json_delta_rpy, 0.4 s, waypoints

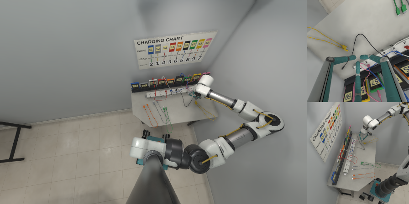R 528 -258 138, 14 -2 -99, 66 75 8, 15, tips 0 -13 199, 12 7 199, -12 7 199. Base. Camera 37 2 1077, 35 8 -93, 20 -98 -1

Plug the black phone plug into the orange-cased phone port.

{"arm": {"position": {"x": 100.4, "y": -116.3, "z": -62.7}, "rotation": {"roll": -0.2, "pitch": -0.4, "yaw": -27.4}, "grip": 0.09, "thumb": {"thumb_x": 0.0, "thumb_y": -0.2, "thumb_z": 0.1}, "index": {"index_x": 0.3, "index_y": 0.3, "index_z": 0.1}, "middle": {"middle_x": -0.2, "middle_y": 0.0, "middle_z": -0.1}}, "base": {"forward": 0.0, "left": 0.1, "turn_left": 0.0}}
